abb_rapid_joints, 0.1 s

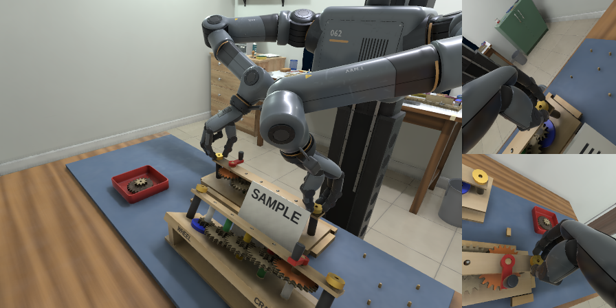R joints 67 66 -92 131 34 -85 121, 505 -158 909, 1 1 -100, 86 -51 0, 16, tips 15 31 123, 25 63 124, 6 63 124, -14 43 56. L joints 82 45 -89 88 114 -101 -143, 504 154 910, 1 -2 -100, 94 -35 1, 16, tips 18 -30 123, 25 -64 124, 6 -63 124, -14 -43 56. Torso joints 672. Camera 958 362 1260, -62 -64 -45, -73 68 3
T_ROB_R: MoveAbsJ [67.4,66.3,-92.3,130.7,34.2,-85.0,121.4], vmax, fine, tool0;
T_ROB_R: g_MoveTo 16.1;
T_ROB_R: Set_thumb [14.7,30.7,122.9];
T_ROB_R: Set_index [25.0,63.2,123.8];
T_ROB_R: Set_middle [5.6,63.5,123.9];
T_ROB_R: Set_ring [-13.6,42.8,56.3];
T_ROB_L: MoveAbsJ [81.9,45.2,-88.6,88.5,114.4,-101.1,-142.8], vmax, fine, tool0;
T_ROB_L: g_MoveTo 16.3;
T_ROB_L: Set_thumb [17.6,-30.3,123.2];
T_ROB_L: Set_index [25.0,-63.6,124.2];
T_ROB_L: Set_middle [5.6,-62.7,124.2];
T_ROB_L: Set_ring [-13.5,-42.5,56.0];
Set_torso [672.4];

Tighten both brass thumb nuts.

T_ROB_R: MoveAbsJ [70.3,59.9,-91.4,126.6,44.6,-96.4,136.1], vmax, fine, tool0;
T_ROB_R: g_MoveTo 1.7;
T_ROB_R: Set_thumb [21.0,59.5,110.9];
T_ROB_R: Set_index [24.1,49.4,119.1];
T_ROB_R: Set_middle [5.6,50.5,118.6];
T_ROB_R: Set_ring [-13.4,42.9,56.3];
T_ROB_L: MoveAbsJ [83.2,43.8,-90.5,91.8,108.6,-103.6,-152.4], vmax, fine, tool0;
T_ROB_L: g_MoveTo 1.6;
T_ROB_L: Set_thumb [19.4,-59.0,111.3];
T_ROB_L: Set_index [24.0,-50.0,119.2];
T_ROB_L: Set_middle [5.6,-49.9,119.0];
T_ROB_L: Set_ring [-13.3,-41.8,56.7];
Set_torso [671.4];
